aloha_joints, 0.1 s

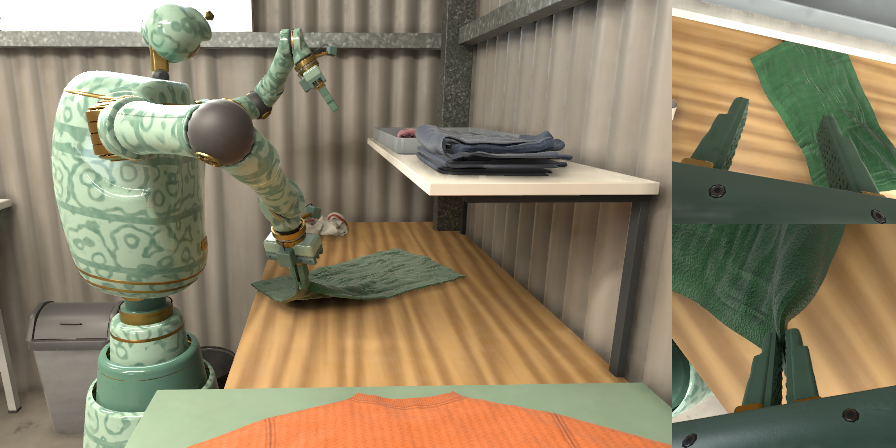R joints 105 48 -128 127 -129 47 9, 395 -146 851, 16 34 -93, 92 -40 1, 6. L joints 108 63 -57 117 134 -131 -83, 475 307 1221, 55 -1 -83, -3 -100 0, 57. Torso joints 304. Base. Camera 441 -1188 1229, 3 97 -23, 100 -3 0
[1.887, 1.098, -0.999, 2.049, 2.332, -2.287, -1.442, 0.52, 1.831, 0.845, -2.229, 2.216, -2.259, 0.820, 0.154, 0.05, 0.304, 0.000, 0.000, 0.000]

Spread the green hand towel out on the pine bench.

[1.763, 1.152, -0.995, 2.166, 2.187, -2.192, -1.402, 0.52, 1.831, 0.846, -2.229, 2.217, -2.259, 0.820, 0.154, 0.06, 0.304, 0.000, 0.000, 0.000]
